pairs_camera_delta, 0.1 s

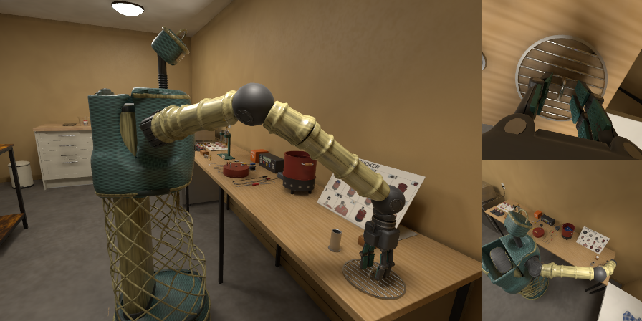R 424 339 785, -3 97 24, 42 23 -88, 44. Base. Camera 545, 3 -97 -24

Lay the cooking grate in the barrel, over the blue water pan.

position x=+0 y=+5 z=+1 rotation rx=+0.0 ry=+0.0 rz=-0.1 | base forward=+0 left=+0 turn_left=+0.0
